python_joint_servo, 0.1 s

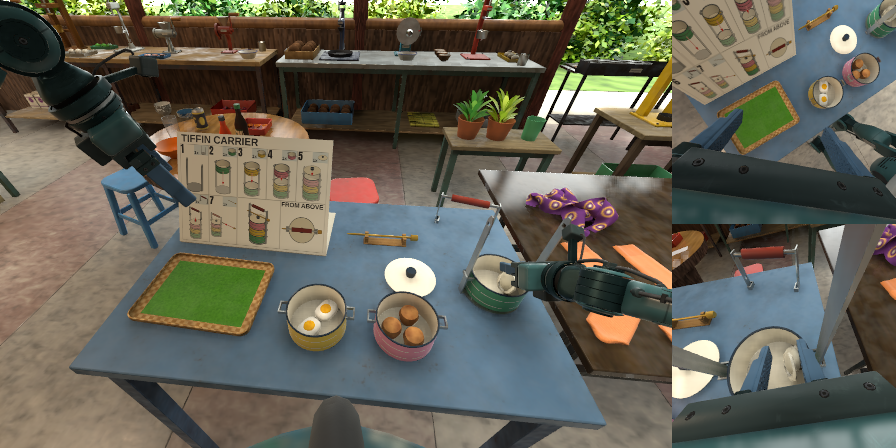R joints 65 73 -96 101 17 -28 75, 543 -397 905, 78 1 -63, 2 -100 1, 35. L joints 95 60 -75 98 100 -86 -10, 501 255 1152, 23 -31 -92, -77 -64 1, 109. Torso joints 451. Base. Head 0 40. Camera 114 0 1389, 77 0 -64, 0 -100 0
right.servo_j([1.128, 1.282, -1.668, 1.765, 0.305, -0.486, 1.308])
right.gripper.move(0.035)
left.servo_j([1.659, 1.039, -1.313, 1.717, 1.751, -1.508, -0.167])
left.gripper.move(0.109)
torso.move(0.451)
base.move(0.000, 0.000, 0.000)
head.move(0.001, 0.698)

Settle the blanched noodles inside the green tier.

right.servo_j([1.106, 1.269, -1.660, 1.745, 0.277, -0.475, 1.330])
head.move(0.003, 0.698)
